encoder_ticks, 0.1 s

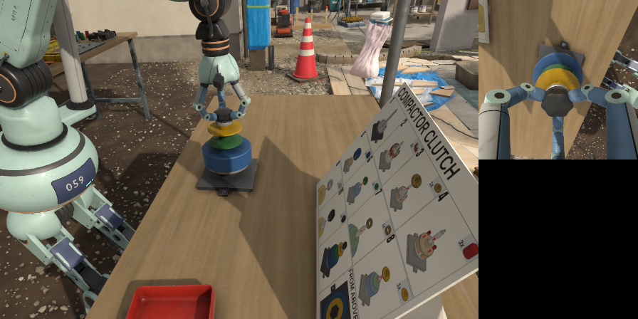R joints -13 21 89 -3 59 -164, 495 117 169, 1 0 -100, -100 3 -1, 36, tips 0 -27 133, 22 12 132, -22 12 132. Torso joints 216. Base. Camera 838 -499 480, -38 76 -52, 91 41 -6
1897,2287,3065,2018,2724,182,36,0,-27,133,22,12,132,-22,12,132,216,0,0,2048

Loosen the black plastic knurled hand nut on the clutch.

1898,2287,3064,2018,2724,181,35,0,-29,133,22,13,132,-22,13,132,216,0,0,2048
